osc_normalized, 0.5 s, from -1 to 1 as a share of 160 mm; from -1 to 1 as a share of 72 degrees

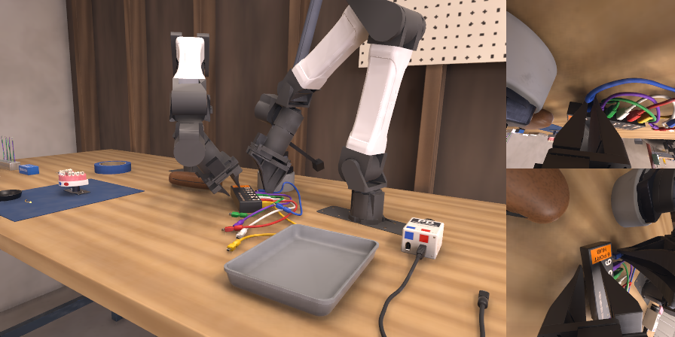R 165 8 27, -59 19 -78, -69 37 62, 28. L 88 60 16, 40 -26 -88, 54 84 0, 8. Camera 702 633 226, -69 -71 -18, -72 69 2

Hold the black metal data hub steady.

[0.001, 0.000, -0.001, 0.003, 0.013, 0.001, 0.27, 0.018, -0.040, -0.008, -0.028, -0.039, -0.008, 1.00]
